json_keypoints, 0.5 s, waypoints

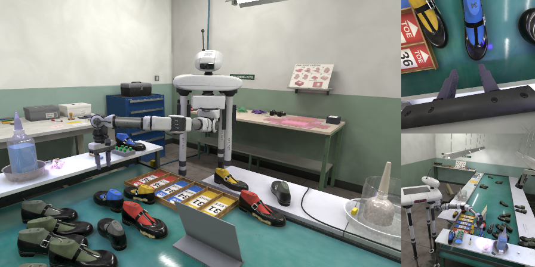R 572 -550 865, 4 3 -100, 76 -65 1, 43. Base. Camera 1774 -180 1326, -97 8 -24, 8 100 2
{"arm": {"points": [568.0, -554.0, 985.1, 548.3, -529.9, 865.0, 596.1, -570.9, 865.4]}, "base": [0.0, 0.0, 0.000]}

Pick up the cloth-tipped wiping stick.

{"arm": {"points": [397.9, -650.4, 1052.4, 382.9, -619.2, 933.4, 432.9, -656.7, 933.6]}, "base": [-0.1, 0.2, 0.000]}
